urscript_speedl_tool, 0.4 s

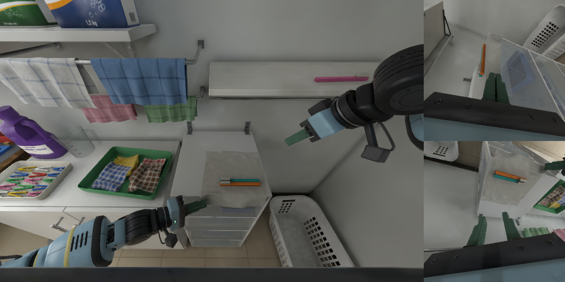R 229 256 286, -23 88 42, -88 -1 -47, 34. L -33 515 219, 88 23 42, -15 96 -22, 2. Base. Head 0 43. Camera 1397, 0 68 73, 100 0 0

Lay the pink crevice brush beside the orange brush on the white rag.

speedl(in_tool([-0.021, -0.042, -0.069, 0.26, 0.04, 0.47]), a=5) # right
rq_move(177) # right
speedl(in_tool([0.000, 0.000, 0.000, 0.00, 0.00, 0.00]), a=5) # left
rq_move(255) # left
set_base([0.000, 0.000, 0.000])
set_head([0.00, 0.00])
